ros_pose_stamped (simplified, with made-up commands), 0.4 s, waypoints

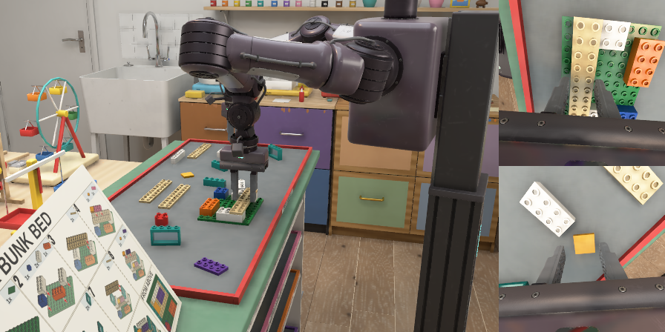R 645 -312 48, 0 1 -100, 81 -58 0, 45. L 369 148 50, 0 0 -100, 98 21 0, 34. Base. Camera -184 1219 530, 43 -85 -32, -89 -45 0
right_pose: {position: {x: 0.6448, y: -0.3121, z: 0.0485}, orientation: {x: -0.890, y: -0.456, z: -0.001, w: 0.003}}
right_gripper: {position: 0.0454}
left_pose: {position: {x: 0.3694, y: 0.1476, z: 0.0502}, orientation: {x: -0.627, y: -0.779, z: -0.001, w: 0.000}}
left_gripper: {position: 0.0335}
base: {forward: 0.0000, left: 0.0000, turn_left: 0.000}

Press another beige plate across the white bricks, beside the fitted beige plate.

right_pose: {position: {x: 0.6442, y: -0.3121, z: 0.0489}, orientation: {x: -0.890, y: -0.456, z: -0.002, w: 0.003}}
left_pose: {position: {x: 0.3810, y: 0.1481, z: 0.0773}, orientation: {x: -0.627, y: -0.779, z: -0.001, w: 0.000}}
left_gripper: {position: 0.0395}
base: {forward: -0.0001, left: 0.0001, turn_left: 0.001}
